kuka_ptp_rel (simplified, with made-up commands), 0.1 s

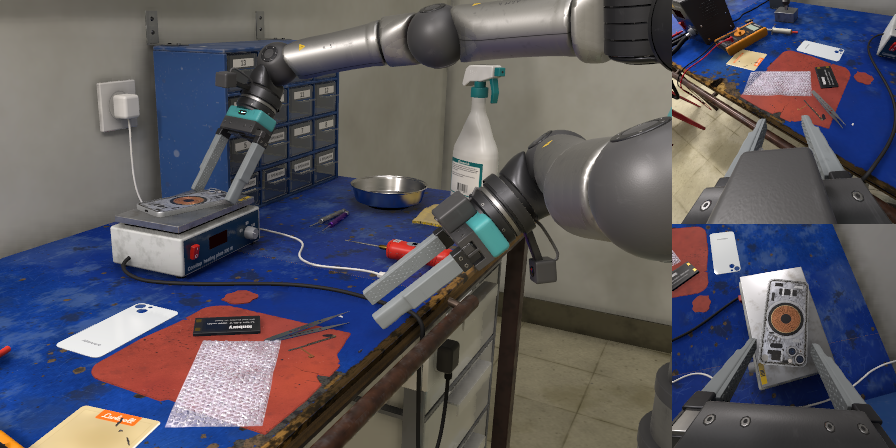R joints 81 61 -101 27 -41 65 -75, 498 -532 93, 50 27 -82, 48 -88 0, 80. L joints 71 10 -106 121 15 -98 105, 380 -78 76, 77 -12 -63, -15 -99 0, 51. Torso joints 179. Camera 612 570 367, -26 -92 -29, -96 27 1

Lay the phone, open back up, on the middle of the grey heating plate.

R: PTP_REL {A1 1.68, A2 1.75, A3 -0.61, A4 3.35, A5 -1.31, A6 -0.57, A7 1.75}
R: GRIP(80.0)
L: PTP_REL {A1 -0.01, A2 -0.02, A3 -0.01, A4 0.03, A5 -0.01, A6 -0.06, A7 0.02}
